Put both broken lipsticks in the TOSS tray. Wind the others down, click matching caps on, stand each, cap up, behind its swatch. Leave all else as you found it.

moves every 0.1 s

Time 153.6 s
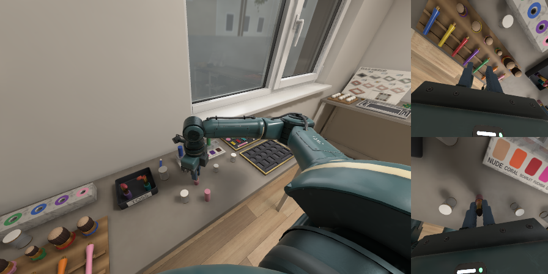C535 R492609338500600500549500587014e568554338 L389581262500600500544500590030e374532189

R501508500499552501500e501504499
R501508500500552500500e500502500
R501508500500552500500
R500508500499552500500
R500508500499552501500
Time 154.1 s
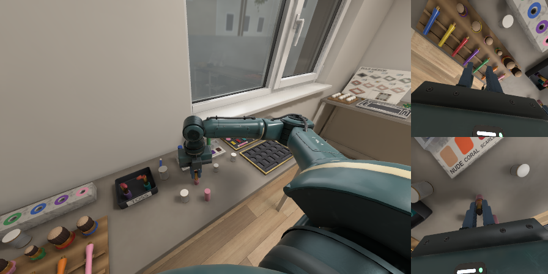C535 R492608338500600501599500510014e567555338 L389580262500600500544500590030e374532189

R501507500499549501500
R501504500499533501500
R500500500500515500510
R500500499500498500500
R500500499500485500500
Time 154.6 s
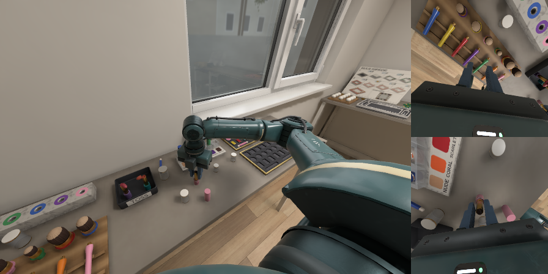C535 R492608338500600501593500463021e567557338 L389580262500600500544500590030e374532189

R501500500500470500500
R500500501500457500500e500493501
R500500500500452499500
R500500500500451499500
R500500500500450500500
